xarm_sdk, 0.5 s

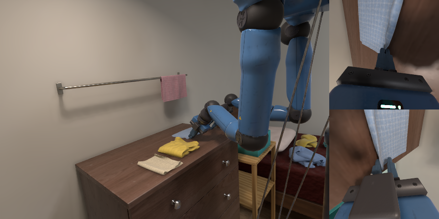R 514 -202 214, 64 0 -76, 76 0 64, 20. L 515 1 209, 64 0 -76, -76 0 -64, 2. Base. Camera -109 801 558, 71 -69 -18, -71 -70 -10
right.set_servo_cartesian([513.6, -202.2, 214.1, 139.9, 0.0, 90.0])
right.set_gripper_position(185)
left.set_servo_cartesian([514.9, 1.1, 209.4, -139.9, 0.0, -90.3])
left.set_gripper_position(19)
base.move(0.0, 0.0, 0.0)

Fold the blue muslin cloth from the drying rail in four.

right.set_servo_cartesian([503.3, -202.1, 229.8, 140.2, -1.1, 88.5])
left.set_servo_cartesian([515.0, 1.2, 208.9, -140.1, 0.0, -90.3])
left.set_gripper_position(0)
base.move(0.0, -0.1, 0.0)
